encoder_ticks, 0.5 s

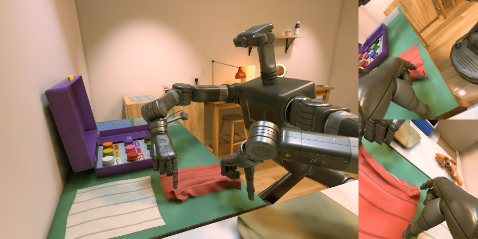R joints 110 0 -94 57 120 -59 -39, 576 148 53, 0 1 -100, 0 100 1, 72, tips 15 -13 123, 15 105 124, 6 43 78, -10 40 66, -22 40 60. L joints 105 80 -86 121 121 -70 -53, 384 254 37, 0 -1 -100, 0 100 -1, 72, tips 15 13 123, 15 -106 124, 6 -44 74, -10 -41 66, -22 -39 60. Torso joints 130. Base. Camera 719 739 440, -28 -91 -31, -95 31 -4
3304,2050,983,2702,3410,1376,1600,72,15,-13,123,15,105,124,6,43,78,-10,40,66,-22,40,60,3245,2960,1064,3429,3429,1257,1442,72,15,13,123,15,-106,124,6,-44,74,-10,-41,66,-22,-39,60,130,0,0,2048

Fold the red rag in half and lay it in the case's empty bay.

3305,2050,984,2700,3410,1375,1599,48,15,3,125,15,84,126,6,43,74,-10,40,65,-21,39,60,3267,2947,1089,3431,3445,1232,1477,51,15,-3,125,15,-88,126,6,-44,75,-10,-41,65,-21,-40,59,130,0,0,2048
